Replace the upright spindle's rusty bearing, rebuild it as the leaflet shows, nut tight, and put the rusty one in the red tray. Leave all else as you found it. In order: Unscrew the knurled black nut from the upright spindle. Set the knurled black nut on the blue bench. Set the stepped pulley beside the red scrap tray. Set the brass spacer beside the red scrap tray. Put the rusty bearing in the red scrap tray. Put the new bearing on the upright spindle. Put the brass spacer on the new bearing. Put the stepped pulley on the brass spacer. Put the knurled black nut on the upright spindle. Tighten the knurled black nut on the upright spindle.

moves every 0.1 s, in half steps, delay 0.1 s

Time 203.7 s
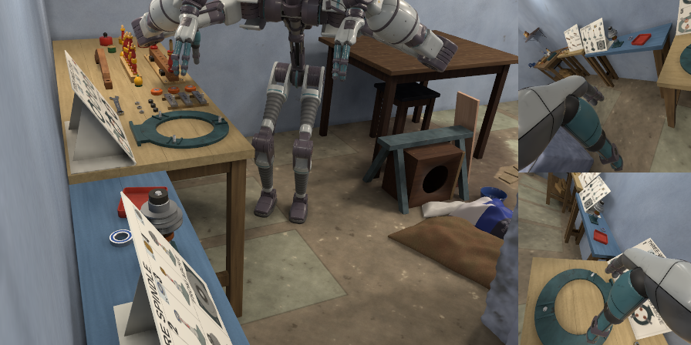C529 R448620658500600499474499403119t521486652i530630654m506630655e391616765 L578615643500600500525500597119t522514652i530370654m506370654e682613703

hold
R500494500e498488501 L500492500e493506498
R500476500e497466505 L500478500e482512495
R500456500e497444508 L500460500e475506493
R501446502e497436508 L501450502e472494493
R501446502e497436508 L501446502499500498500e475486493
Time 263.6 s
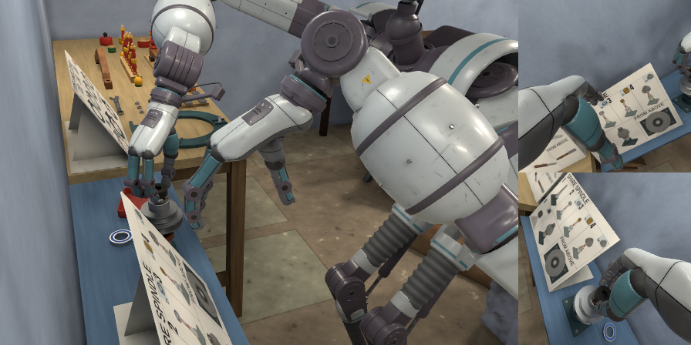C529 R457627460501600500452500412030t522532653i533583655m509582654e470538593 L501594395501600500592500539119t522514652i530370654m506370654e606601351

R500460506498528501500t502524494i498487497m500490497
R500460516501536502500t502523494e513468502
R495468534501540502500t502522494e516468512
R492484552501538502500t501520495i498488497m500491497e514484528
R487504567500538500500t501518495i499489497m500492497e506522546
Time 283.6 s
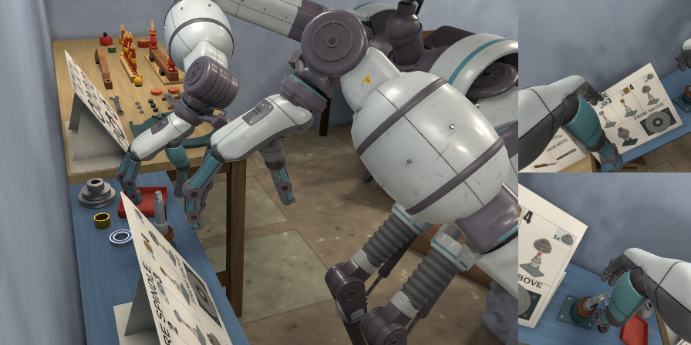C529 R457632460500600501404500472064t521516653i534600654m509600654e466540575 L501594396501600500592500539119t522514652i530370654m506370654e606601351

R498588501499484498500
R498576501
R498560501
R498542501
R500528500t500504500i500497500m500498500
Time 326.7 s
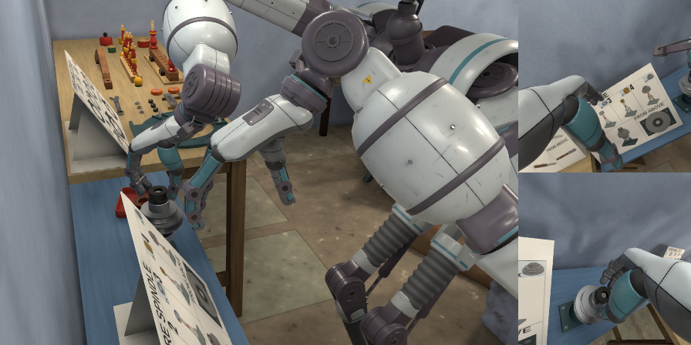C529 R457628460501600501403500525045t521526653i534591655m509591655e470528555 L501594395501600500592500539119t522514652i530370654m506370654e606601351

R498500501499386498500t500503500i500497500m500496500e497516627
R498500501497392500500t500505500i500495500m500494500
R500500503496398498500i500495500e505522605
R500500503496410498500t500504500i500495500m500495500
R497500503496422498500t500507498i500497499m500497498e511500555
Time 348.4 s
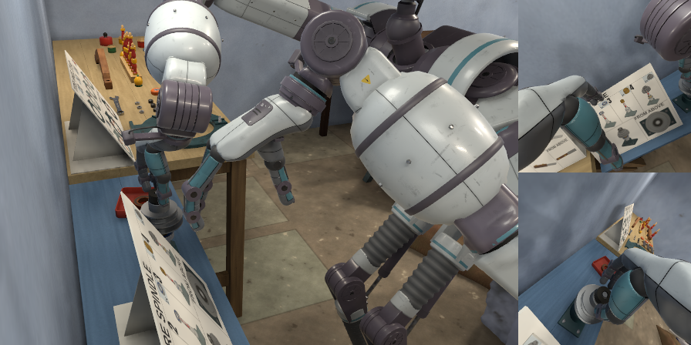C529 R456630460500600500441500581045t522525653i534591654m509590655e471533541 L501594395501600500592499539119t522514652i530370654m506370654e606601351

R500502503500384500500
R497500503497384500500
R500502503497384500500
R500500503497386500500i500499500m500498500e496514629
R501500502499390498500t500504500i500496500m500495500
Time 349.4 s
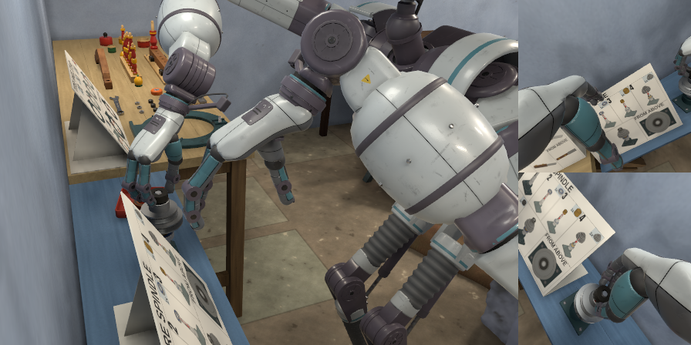C529 R457630460499600501441501419035t522529653i534585654m509584655e470533588 L501594396501600500592500539119t522514652i530370654m506370654e606601351

Rt501518495i499493498m500492497
R500500500499524498500t502530490i498486496m499487494e491526505
R500500500498558501500t502527492i499488497m500489496e479556497
R500500500498578501500i498486497m500487496e475558477
R499498498498590501500t502524493
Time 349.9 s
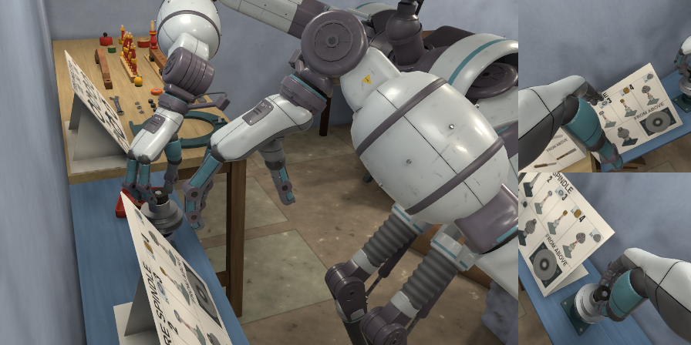C529 R457630460500600500431500428030t521532653i534583654m509582654e469538590 L501594396501600500592500539119t522514652i530370654m506370654e606601351

R499498498501600502500t502521494i498488497m499488496
R502498499503608503500t501518495i499491497m499491497
R502498499503612503500t501514497i499493498m499494498e498480374
R502498499503614503500t501510498i499495499m500495499e509468367
R500496500504616502500t501509498m500496499
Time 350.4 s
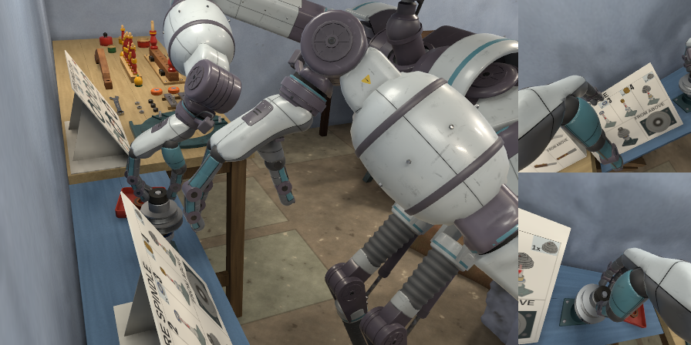C529 R457630460501600498401501512031t521531653i534583654m508581654e465540569 L501594395501600500592499539119t522514652i530370654m506370654e606601351

R502496499504616502500i499496499e516484379
R502498499504614502500t501508499m500497499e523478392
R502496499504614502500i500496499e522486406
R502496499503616500500t501510498m500496499
R499496498503616500500e502528453
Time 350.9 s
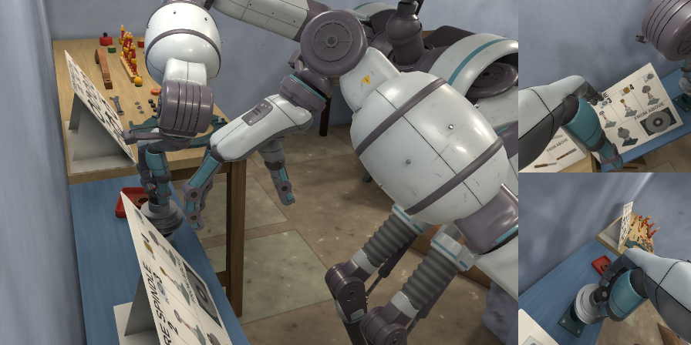C529 R457630460500600499460501592032t521530653i534583655m509582655e469535542 L501594395501600500592499539119t522514652i530370654m506370654e605601351

R499496498502614499500t501508498
R500496500502614499500t501507498
R500496500502612499500t501504499i499497499m500497499e488530511
R498498501500606500500t500502500i500499500m500499500
R497496500500584500500t499500500i500501500m500501500
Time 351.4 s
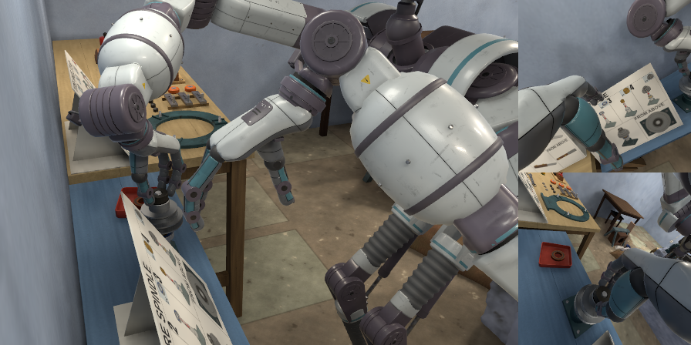C529 R456630460499600500558500582032t521530653i534583654m509582655e468544537 L501594395501600500592500539119t522514652i530370654m506370654e606601351

R500496500499520498500e498500507
R500498500499454498500t501500500i500501500m500501500
R502500499499416498500t501499500i500502500
R502500499502404499500t501497500i500504500m500504500e513478478
R500500500501400502500t500495500i500506500m500508499
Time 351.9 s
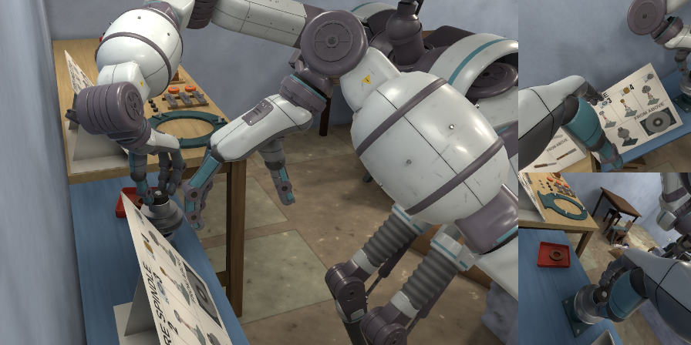C529 R456630460501600499544501590036t521529653i534585655m509584655e468544537 L501594395501600500592500539119t522514652i530370654m506370654e606601351

R500500503501398502500i500504500m500508499
R501500502501398502500t500499500m500504500e508466515
R500500500501400502500t501500500m501500500
R500500500500400500500m500499500
R498500501498400501500m500499500e500468558
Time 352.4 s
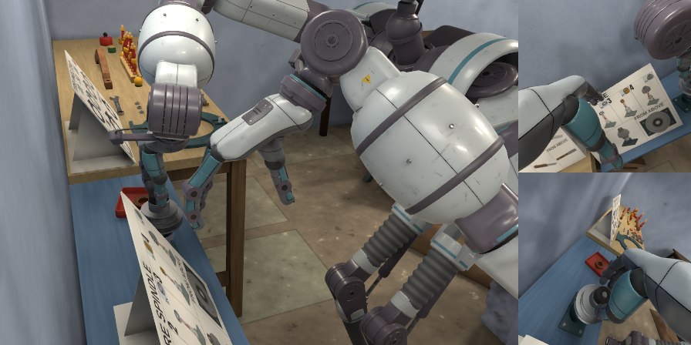C529 R456630460501600501456500590045t521525653i534590655m509591655e470536539 L501594395501600500592500539119t522514652i530370654m506370654e606601351

R498500501498400501500
R500500503498400501500t500502500i500498500m500498500e499474581
R500500503499400498500t500506500i500494500m500494500
R500500503499402498500t500509500i499491500m500491500
R498500501497406500500t500510500i499495500m500495500e498502600
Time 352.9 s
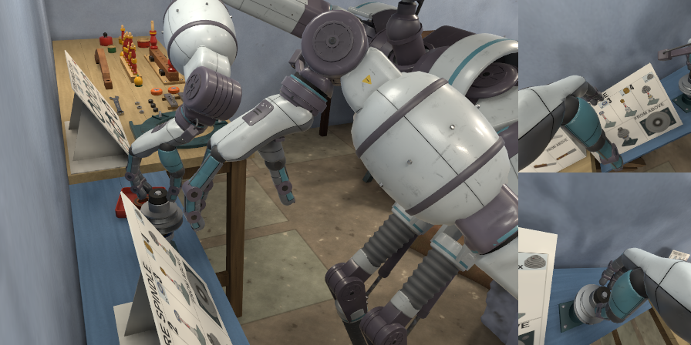C529 R456630460500600501402500521038t521528653i534586655m509587655e469530556 L501594395501600500592500539119t522514652i530370654m506370654e606601351

R498502501497420500500t500498500i500495500m500495500
R500500503497452500500t500508498i500496499m500496499
R498502501496488498500t501522494i499489497m499490496
R500502500497522500500t502537488i498483495m499484493
R500500500499550498500t503538486i497482494m499483493
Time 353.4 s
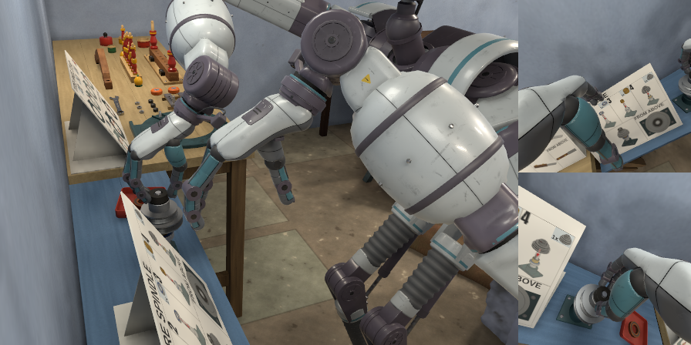C529 R457630460500600500403500478031t522531653i534581654m509582654e469531573 L501594396501600500592500539119t522514652i530370654m506370654e606601351

R500500500500576500500t503539486i497482494m499482493e502492421
R500500500500592500500i497481494
R500498500501598502500e505504400
R500498500503598500500t504537487i497482494
R500498500503592500500t505536488i497483495m499483494
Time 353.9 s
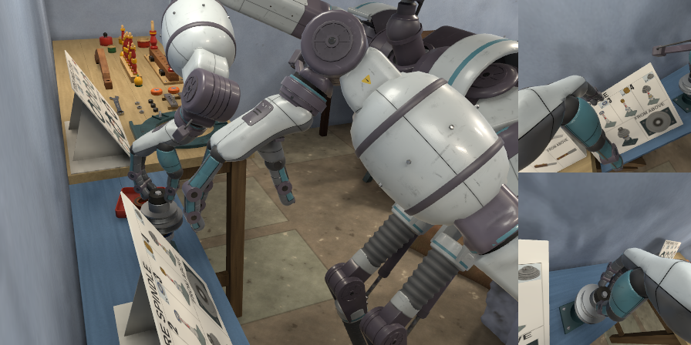C529 R457630460500600499413501549029t521532653i534581654m509582654e469531555 L501594395501600500592499539119t522514652i530370654m506370654e606601351

R500498500503584500500t505534489i497484495m499484494e504518435
R501498502503572500500t505532489i497485495m500485494
R501498502503562500500t505531490i498486495
R500498500500554500500t504529491i498486496m500486495
R500498500500546500500
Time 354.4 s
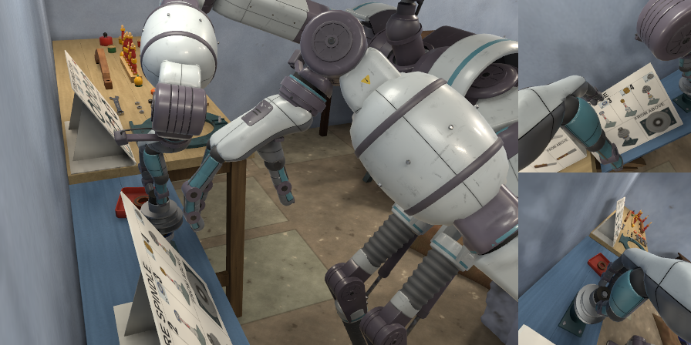C529 R456630460500600500464500593030t521532653i534581654m509582654e469537540 L501594395501600500592499539119t522514652i530370654m506370654e605601351

R500498500500540500500m499486495
R500498500502532499500t504526493i498488497m499488496
R500498500500518500500t504524494i498489497
R500498500500506500500t503520495i498490497m500490496
Rt504521495
